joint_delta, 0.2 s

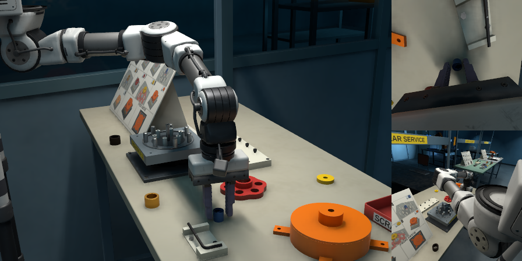R joints 25 94 104 74 -97 -79 1, 536 -538 22, 0 1 -100, -99 17 0, 32. Torso joints 668. Base. Camera 175 -1305 490, 36 87 -33, 92 -39 -3

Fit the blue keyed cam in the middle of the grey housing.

R500500500501501500499480 B500500500
